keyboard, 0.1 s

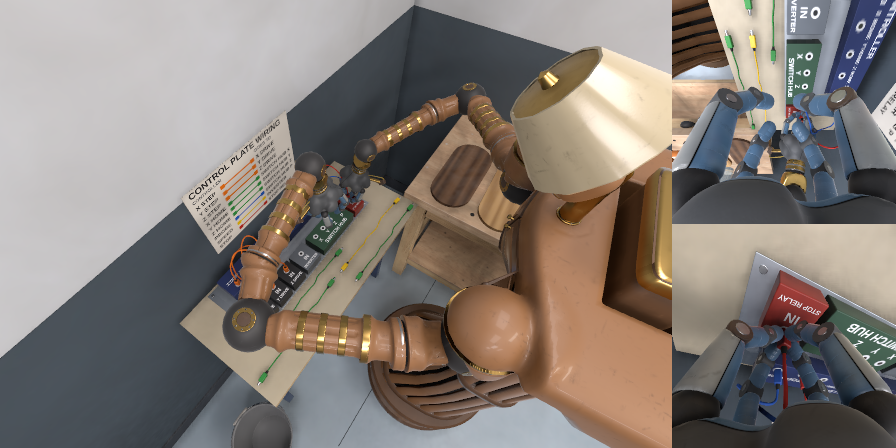R 37 1147 873, -21 98 2, -80 -17 -58, 10, tips 0 -15 177, 15 0 178, 0 14 177, -15 -1 177. L -41 931 641, 12 98 17, -98 15 -15, 43, tips 0 31 179, 31 -1 179, 0 -31 179, -31 0 179. Base. Camera 1221, -1 84 54, 100 1 0

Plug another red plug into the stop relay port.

R> z25 thumb 0 -6 2 index 10 1 3 middle 0 9 3 ring -9 0 3
